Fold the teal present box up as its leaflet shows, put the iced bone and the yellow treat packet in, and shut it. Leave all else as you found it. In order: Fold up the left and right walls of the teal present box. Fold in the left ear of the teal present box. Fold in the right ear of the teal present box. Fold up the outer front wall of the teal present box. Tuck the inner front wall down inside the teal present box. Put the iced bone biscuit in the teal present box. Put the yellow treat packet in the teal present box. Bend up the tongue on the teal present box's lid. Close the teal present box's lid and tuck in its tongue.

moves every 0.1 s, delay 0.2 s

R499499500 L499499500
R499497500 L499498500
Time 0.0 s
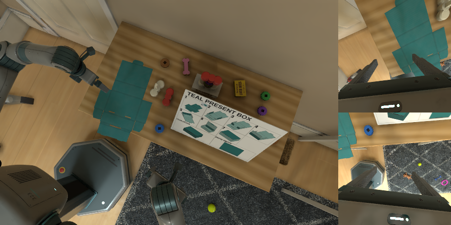C582 R493709209500600500581500442128e504679134 L407722318500600500581500442128e330687334

R499494500e500496502 L499494500e502496499
R498488500 L498489499e501490500
R498482500e501487503 L498482499e501485500
R498476499e501481503 L498476499e501480500
R499472500e500474502 L499472500e502476499
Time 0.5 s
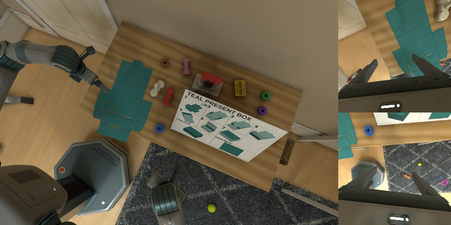C582 R493708209500600500581500442128e504678134 L408721318500600500581500442128e331685334

R498470500e500472502 L499471500e501473499
R498471500e500471502 L499471500e500472499
R498470500e500471502 L499470500e500471499
R499469499e500471502 L499469500e500470499
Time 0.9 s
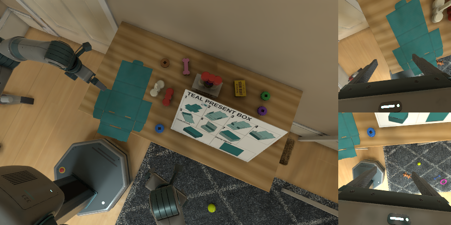C582 R493699209500600500581500442128e504670135 L407712317500600500581500442128e331678334

R499469499e500471501 L498470500e500471499
R499469499e500471501 L498470500e500471499
R498468500e500470502 L498469499e502472499
R498470500e501472502 L499470499e501472500
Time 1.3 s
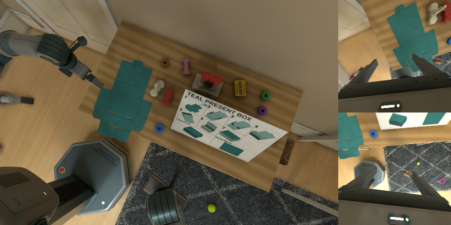C582 R493689209500600500581500442128e504660134 L407703318500600500581500442128e331668334

R498470500e501472502 L499471499e501472500
R499471500e500472502 L499471500e500471499
R499469500e500471502 L499469500e502471499
R499471500e500472502 L498471500e501472499
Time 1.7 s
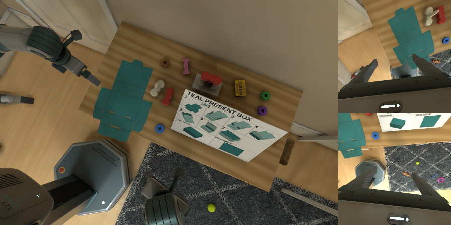C582 R493680209500600500581500442128e504651134 L407693317500600500581500442128e331658334

R498470500e500472502 L498470500e502472499
R498471500e500473502 L498472500e500473499
R498470500e500472502 L499470500e502472499
R498472499e500473502 L499472499e501473499
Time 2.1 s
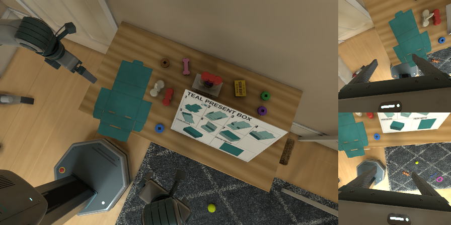C582 R493670209500600500581500442128e504641134 L407683318500600500581500442128e331648334

R498471499e500473502 L499472499e501472499
R499471499e500472502 L498472499e500472499
R499472500e500472501 L498473500e500473499
R498476500e500473500 L498476500e500477500
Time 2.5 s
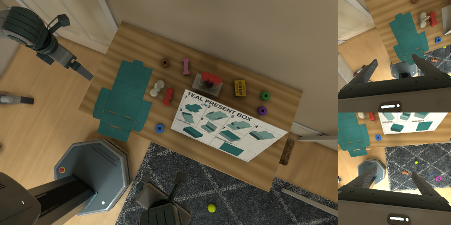C582 R493661209500600500581500442128e504632134 L408674318500600500581500442128e331639334

R498482500e500479500 L498482500e500482500
hold
hold
L499497500
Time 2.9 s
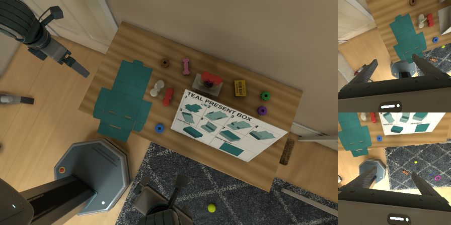C582 R493653209500600500581500442128e504623134 L407666318500600500581500442128e330631334

hold
hold
hold
hold
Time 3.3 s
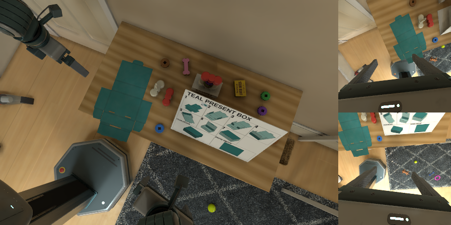C582 R493652209500600500581500442128e504622134 L407665318500600500581500442128e330630334

B503497500
B512488502
R500499500 B523476503
L504501500 B532467504
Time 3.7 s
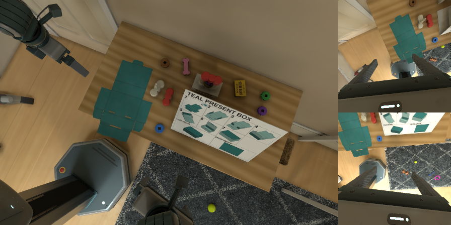C582 R494652209500600500581500442128e505622134 L408665318500600500581500442128e331630334

B536462505
B537461505
B533465504
B525473503
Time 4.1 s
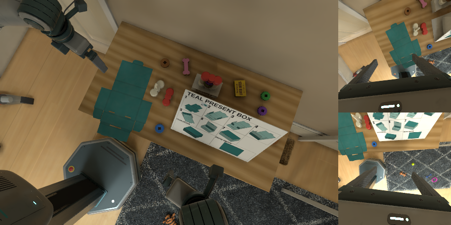C582 R514653215499600500582500443128e523622139 L427666322500600500582500443128e347630336

B514482500
hold
hold
hold
